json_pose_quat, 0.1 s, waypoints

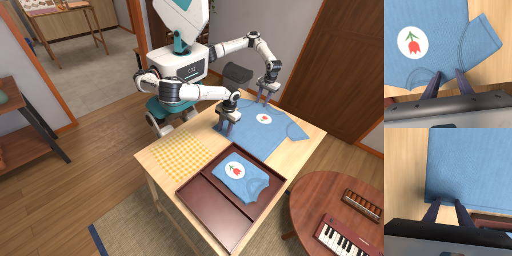R 431 -12 775, 0 0 -100, 100 2 0, 45. L 428 371 778, 0 0 -100, -100 -1 0, 45. Base. Camera 806 -603 1504, -51 47 -72, 67 74 1
{"right": {"position": [0.431, -0.012, 0.775], "rotation": [0.001, 0.701, 0.713, -0.001], "gripper": 0.045}, "left": {"position": [0.428, 0.371, 0.778], "rotation": [0.001, -0.712, 0.702, -0.001], "gripper": 0.045}, "base": [0.000, 0.000, 0.000]}

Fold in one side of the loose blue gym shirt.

{"right": {"position": [0.431, -0.012, 0.774], "rotation": [0.000, 0.699, 0.715, 0.000]}, "left": {"position": [0.428, 0.371, 0.776], "rotation": [-0.003, -0.707, 0.707, 0.000]}, "base": [0.001, 0.000, 0.001]}
